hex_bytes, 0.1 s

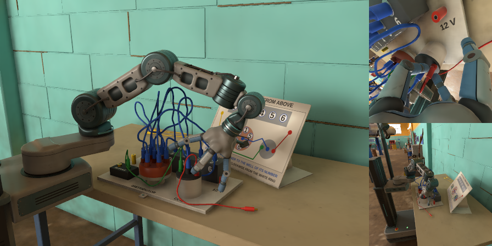R 30 432 1036, -59 79 18, -29 0 -96, 17, tips 0 -18 156, 99 0 155, 0 18 157, -100 0 155. Base. Camera 529, -1 27 96, 100 2 0

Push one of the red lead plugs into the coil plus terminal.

800800800800800800D6A8008008007F08008048008008007E88007F6800800800
